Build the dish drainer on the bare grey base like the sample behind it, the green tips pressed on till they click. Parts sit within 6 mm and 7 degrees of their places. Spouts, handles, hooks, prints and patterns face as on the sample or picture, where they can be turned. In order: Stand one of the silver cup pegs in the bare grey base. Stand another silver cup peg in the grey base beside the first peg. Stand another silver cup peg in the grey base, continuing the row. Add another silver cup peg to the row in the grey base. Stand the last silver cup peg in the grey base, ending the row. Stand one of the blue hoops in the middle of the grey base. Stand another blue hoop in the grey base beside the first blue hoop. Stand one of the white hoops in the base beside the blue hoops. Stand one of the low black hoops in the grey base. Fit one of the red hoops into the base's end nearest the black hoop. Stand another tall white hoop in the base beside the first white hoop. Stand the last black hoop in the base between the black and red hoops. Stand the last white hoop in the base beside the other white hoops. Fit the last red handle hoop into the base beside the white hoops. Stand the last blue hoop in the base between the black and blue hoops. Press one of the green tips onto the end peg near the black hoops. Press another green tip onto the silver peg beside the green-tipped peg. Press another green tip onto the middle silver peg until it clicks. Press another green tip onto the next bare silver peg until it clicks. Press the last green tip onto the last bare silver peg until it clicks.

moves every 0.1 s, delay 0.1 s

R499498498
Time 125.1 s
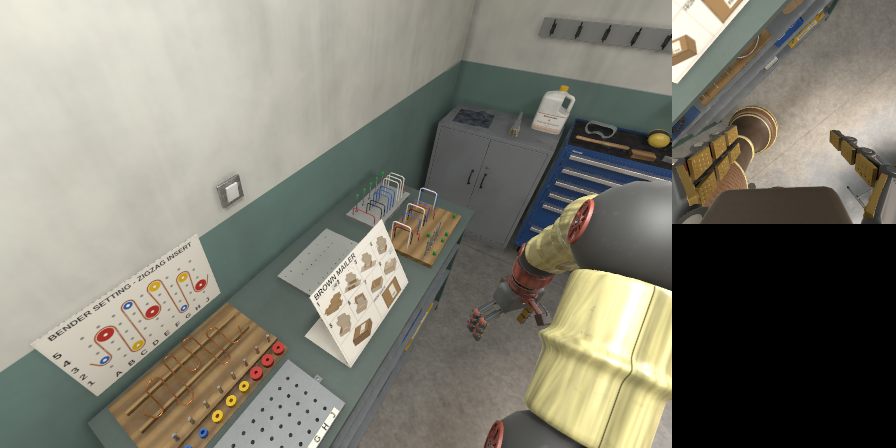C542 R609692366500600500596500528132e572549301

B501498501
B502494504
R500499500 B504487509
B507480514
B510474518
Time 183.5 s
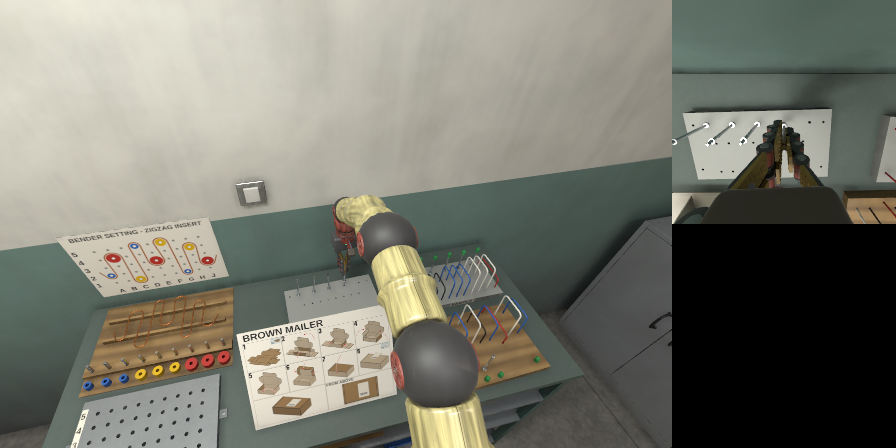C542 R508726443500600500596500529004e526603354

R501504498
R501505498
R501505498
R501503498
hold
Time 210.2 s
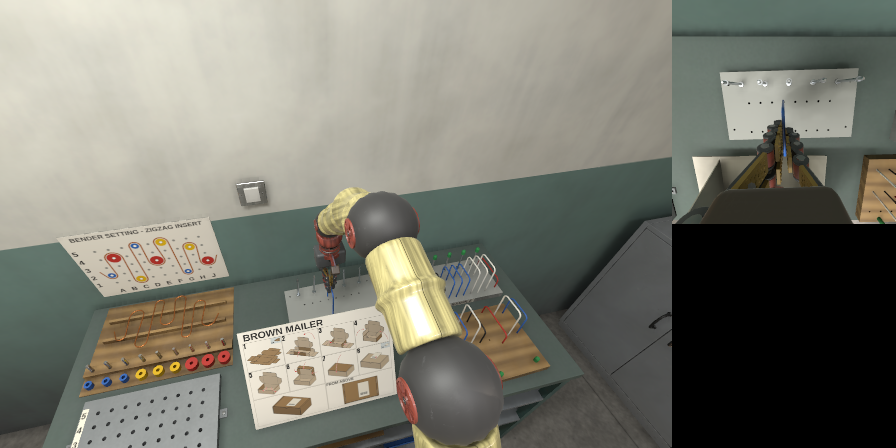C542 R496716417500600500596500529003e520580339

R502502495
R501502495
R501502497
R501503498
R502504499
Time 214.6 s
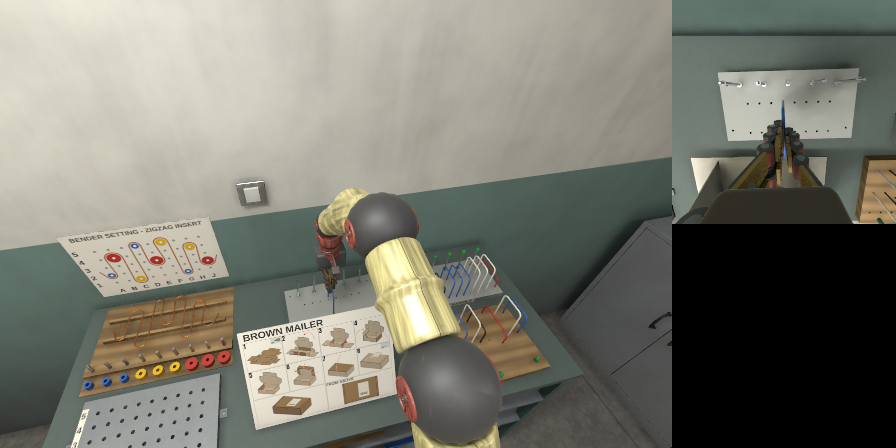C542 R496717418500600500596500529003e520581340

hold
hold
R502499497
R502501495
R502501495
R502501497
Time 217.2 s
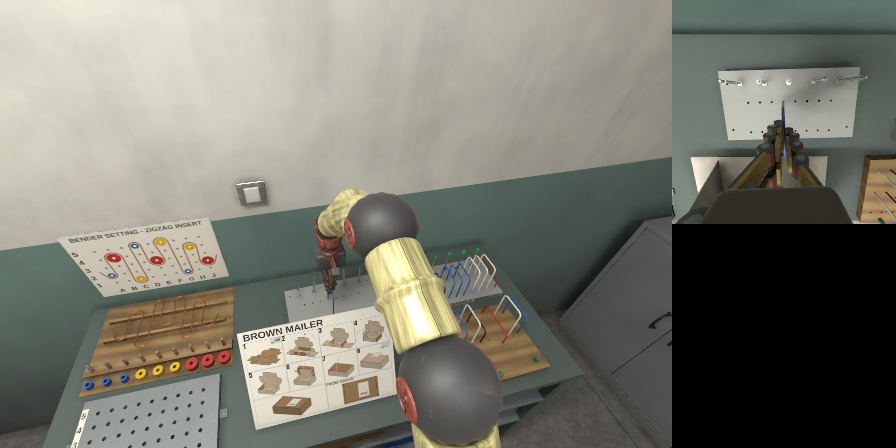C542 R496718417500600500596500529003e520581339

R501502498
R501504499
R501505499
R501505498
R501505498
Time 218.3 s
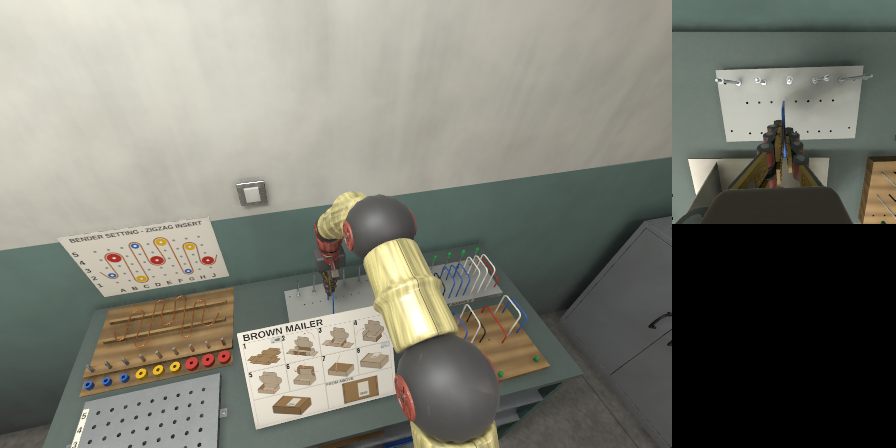C542 R495720417500600500596500529003e520583341

hold
hold
R503508497
R503511496
R503512495
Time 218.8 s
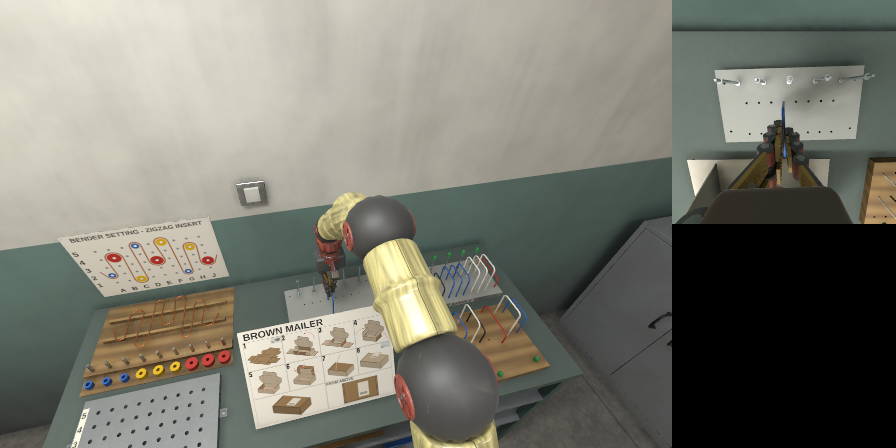C542 R495721417500600500596500529003e519584342

R502512495
R502512496
R502512496
hold
hold
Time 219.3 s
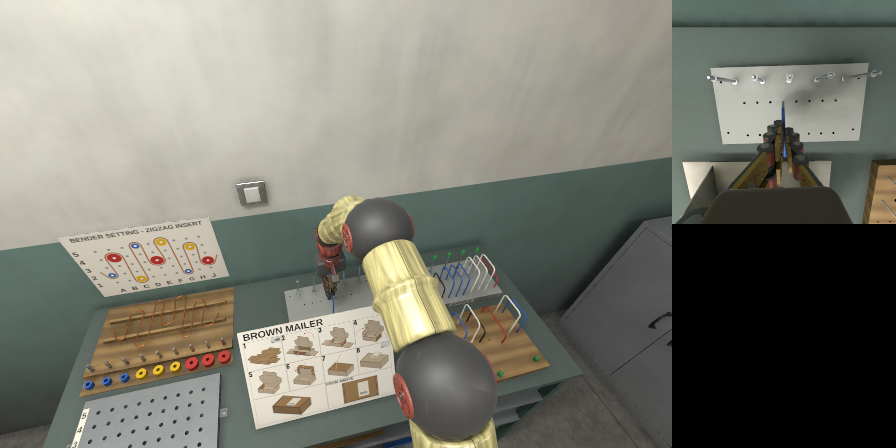C542 R496724417500600500596500529003e519585342

R502503498499500500510
R502498499499500500507
R502497499
hold
hold
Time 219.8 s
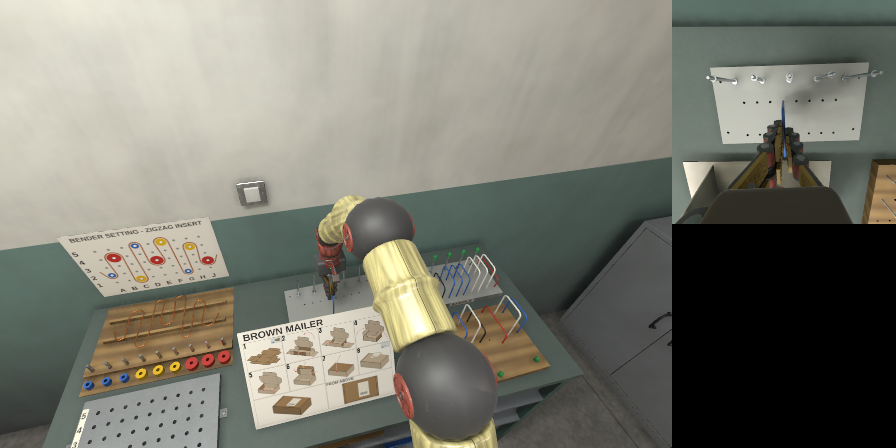C542 R496724416500600500596500528005e520585341

hold
hold
hold
hold
R501489499500500500503
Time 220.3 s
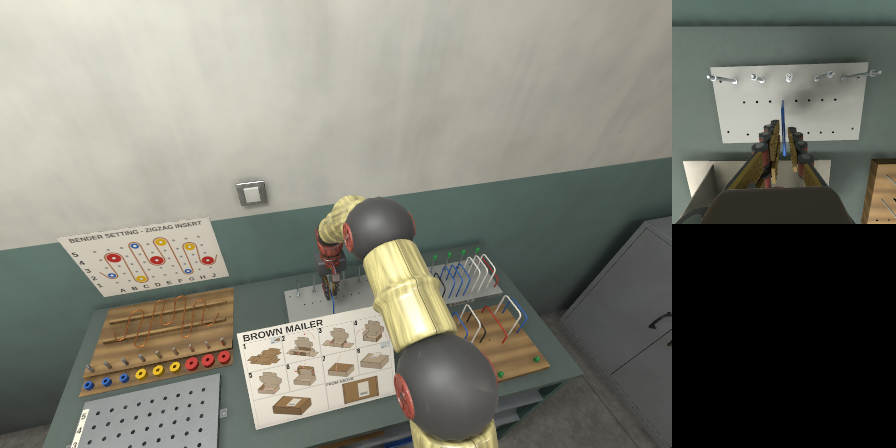C542 R496724416500600499596500529013e520585341

R502477499
R510465497
R521461493
R536468490
R548481488
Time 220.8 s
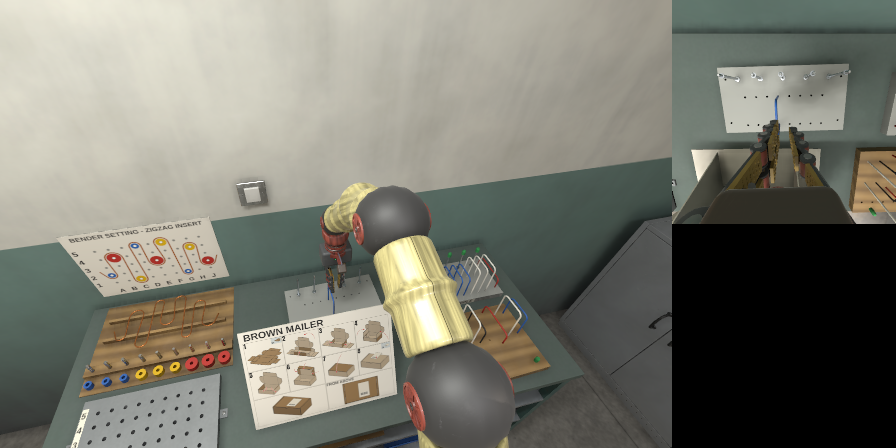C542 R502709414500600500596500529016e523576336

R553492486
R553497487
R553499486
R553499485
R553498485
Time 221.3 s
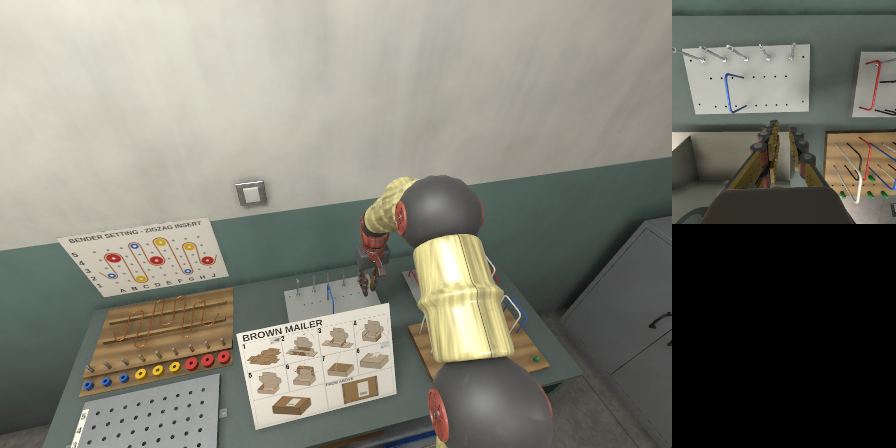C542 R530707408500600500596500528016e537568331

R554498485
R553499485
R553499485
R553499486
R552498486
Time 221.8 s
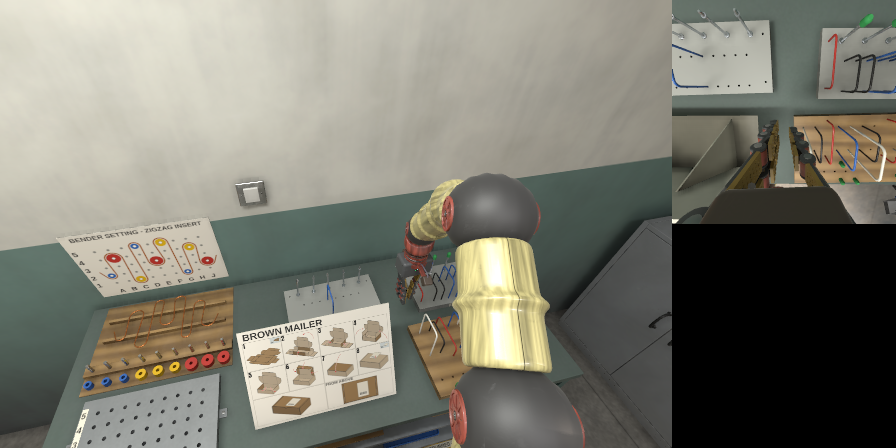C542 R558707401500600500596501529016e551564327

R552499485
R552498485
R551499485
R549499486
R543501488
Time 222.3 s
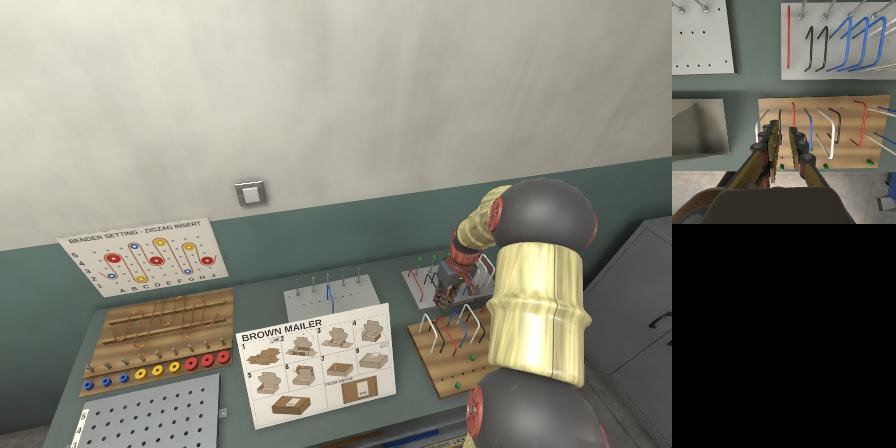C542 R587707394499600499596501529016e565564324

R535502490
R524505492
R514505495
R505503497
hold
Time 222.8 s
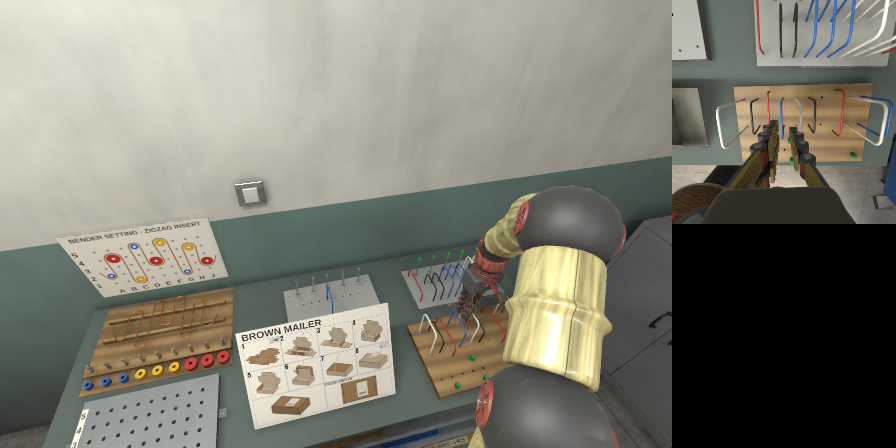C542 R601710391500600499596500529016e573566323

hold
hold
R500498499
hold
R499498499
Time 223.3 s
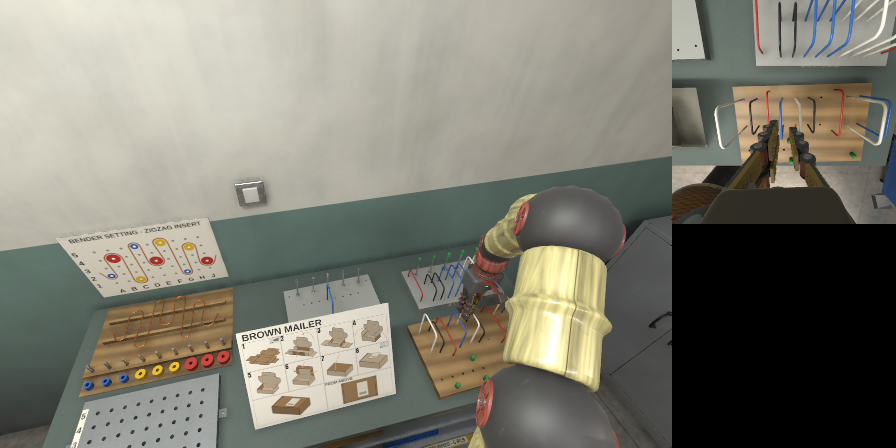C542 R601710391500600499596500529016e574566324

hold
R498498498
hold
hold
hold
R499509499500501500500
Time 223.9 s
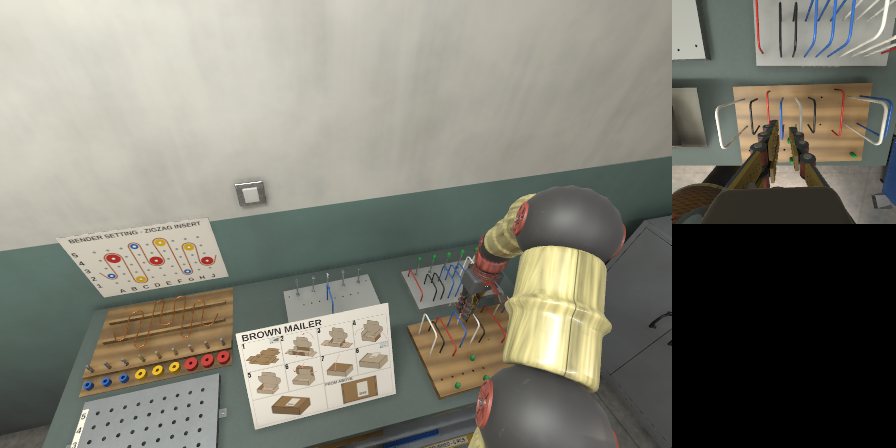C542 R601710391500600499596500529016e573566323

R499519500
R498526499500501500500
R499525499
R499520498
R499512498
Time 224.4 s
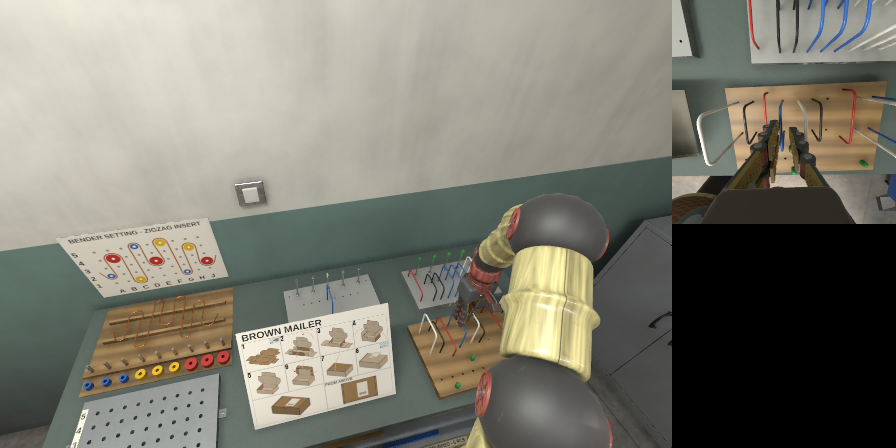C542 R601722391500600499596500527016e575572328

R499504498
R499500498
hold
hold
hold
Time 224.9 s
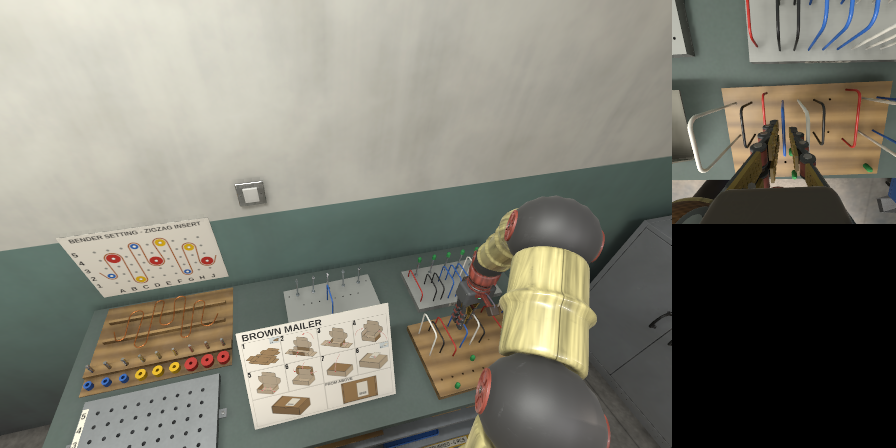C542 R601724391500600499596500527016e576575330

R499498499501500500484
hold
hold
hold
hold
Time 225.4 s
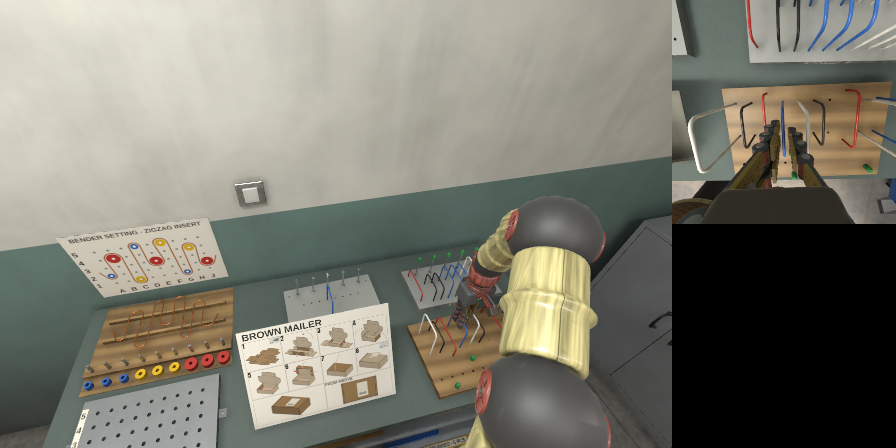C542 R601724391500600500596500527009e576574329

hold
hold
hold
hold
hold
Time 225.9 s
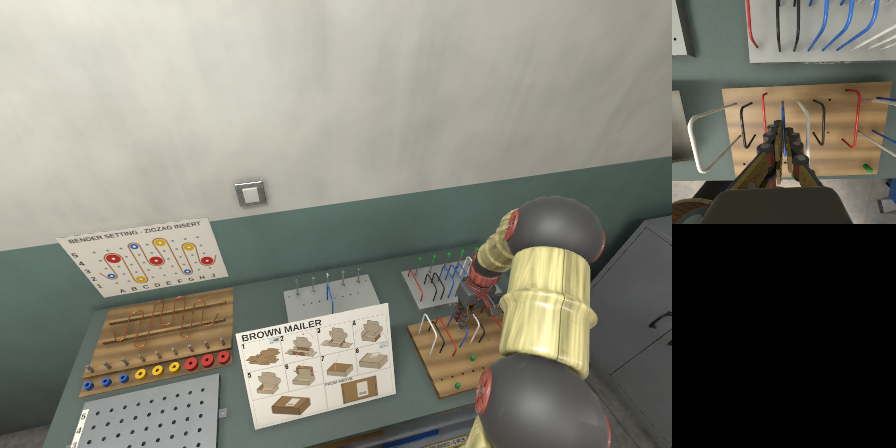C542 R601724391500600500596500527003e576574329

hold
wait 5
R499488498
R499475498
R499460499
R498450500
